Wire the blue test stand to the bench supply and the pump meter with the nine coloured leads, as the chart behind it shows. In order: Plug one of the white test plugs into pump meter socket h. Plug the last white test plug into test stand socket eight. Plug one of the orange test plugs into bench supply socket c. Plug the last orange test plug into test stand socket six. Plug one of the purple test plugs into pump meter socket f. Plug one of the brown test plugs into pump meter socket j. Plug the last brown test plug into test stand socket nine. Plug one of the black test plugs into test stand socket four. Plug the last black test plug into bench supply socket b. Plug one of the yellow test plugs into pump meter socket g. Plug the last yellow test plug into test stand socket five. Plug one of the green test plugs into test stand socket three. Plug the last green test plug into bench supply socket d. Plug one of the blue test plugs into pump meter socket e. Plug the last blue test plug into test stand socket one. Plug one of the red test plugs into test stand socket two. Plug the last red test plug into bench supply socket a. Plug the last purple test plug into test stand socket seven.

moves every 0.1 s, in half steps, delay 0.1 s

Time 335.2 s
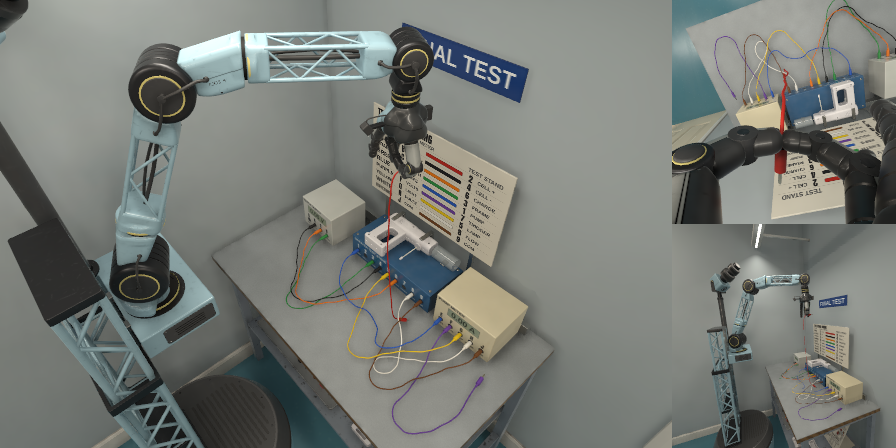C544 R533662468501600500465500594000t500487658i530595676m500507660r470596676e419597449

R502408500
R502402500
R500394500
R502398500
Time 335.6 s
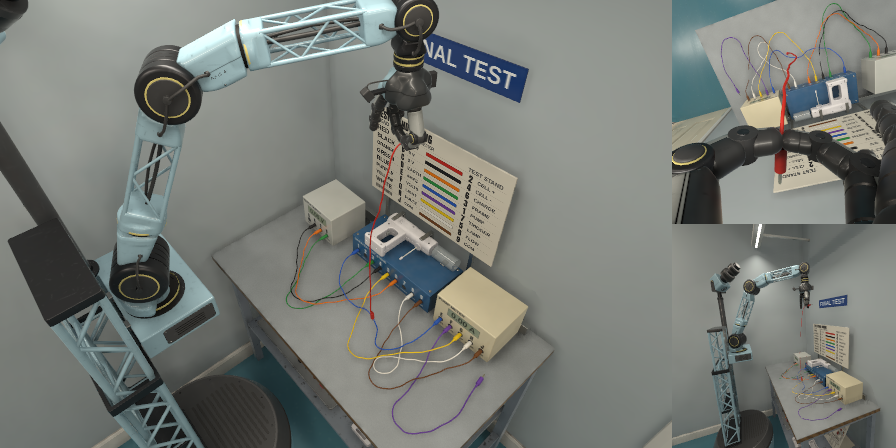C544 R533643468501600500465500594000t500487658i530595676m500507660r470596676e422598449

R502410500
R502436500
R500460502
R500482502
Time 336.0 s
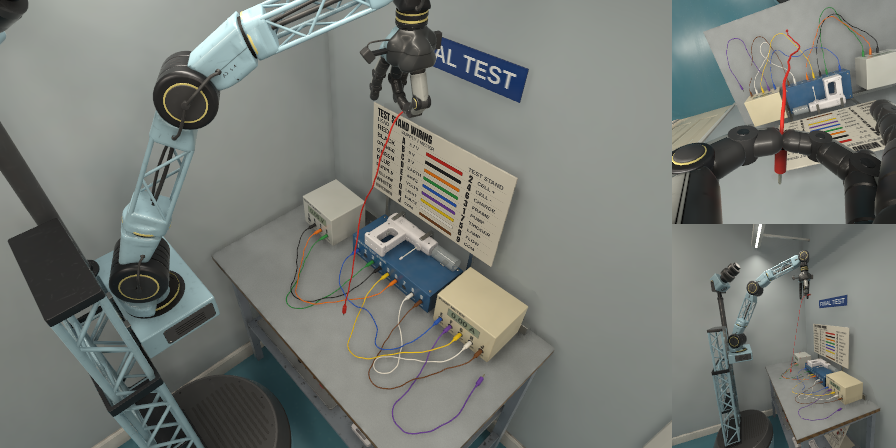C544 R533624468501600500465500594000t500487658i530595676m500507660r470596676e429602450

hold
hold
R500500500
hold
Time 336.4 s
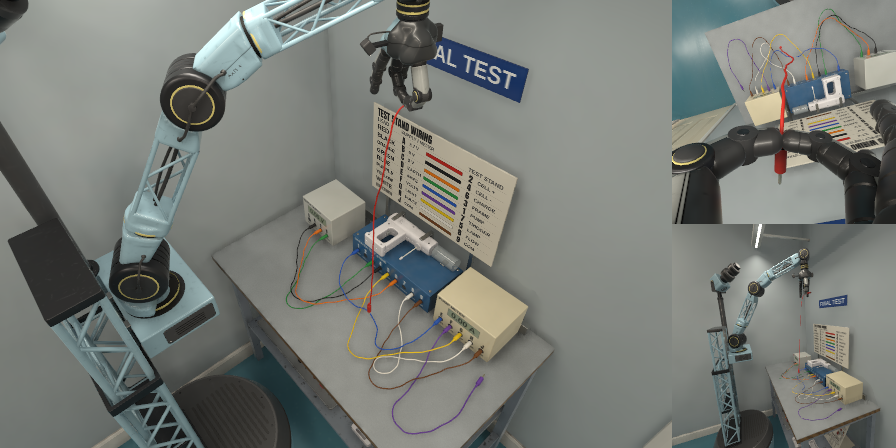C544 R533622468500600500465500594000t500487658i530595676m500507660r470596676e431603451

hold
hold
hold
hold
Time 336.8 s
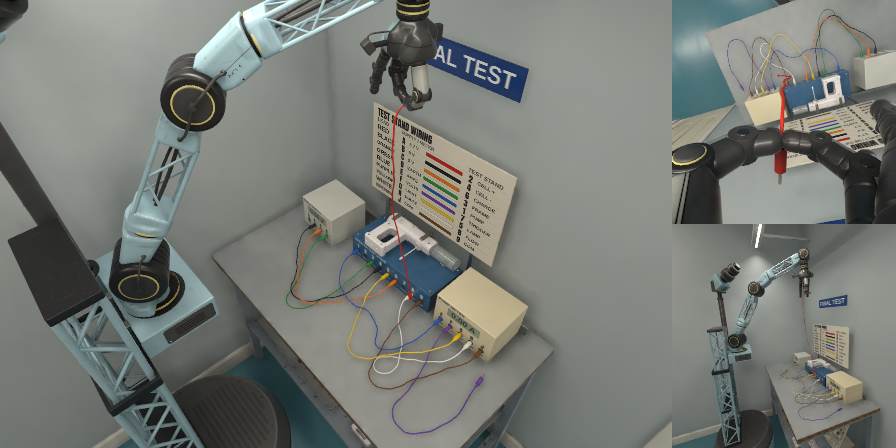C544 R533621468500600500465500594000t500487658i530595676m500507660r470596676e431603451

hold
hold
hold
hold
